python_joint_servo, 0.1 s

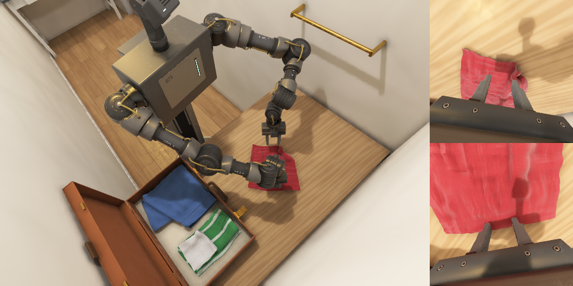R joints 56 -11 -45 31 -65 -61 148, 604 2 807, 11 -2 -99, 74 67 7, 44. L joints 67 36 -91 110 -67 -29 104, 474 174 857, 19 -19 -96, 78 62 3, 44. Torso joints 810. Base. Camera 749 -359 1927, -41 28 -87, 74 66 -14
right.servo_j([0.981, -0.194, -0.779, 0.541, -1.136, -1.067, 2.581])
right.gripper.move(0.044)
left.servo_j([1.167, 0.620, -1.582, 1.913, -1.174, -0.506, 1.820])
left.gripper.move(0.044)
torso.move(0.810)
base.move(0.000, 0.000, 0.000)

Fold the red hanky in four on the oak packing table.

right.servo_j([0.928, -0.113, -0.775, 0.760, -1.240, -1.037, 2.612])
left.servo_j([1.165, 0.619, -1.583, 1.882, -1.131, -0.499, 1.658])
